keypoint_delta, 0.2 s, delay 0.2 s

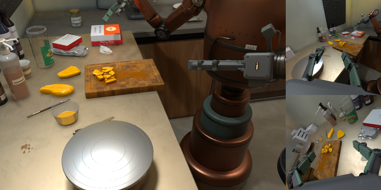R -165 403 1192, -50 50 -71, -55 44 71, 138. L 164 328 581, -80 29 53, 60 38 71, 70. Camera 1526, 0 60 80, 100 0 0

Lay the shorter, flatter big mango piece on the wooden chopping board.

R469509429431534525525530576 L449532549465513433535546522
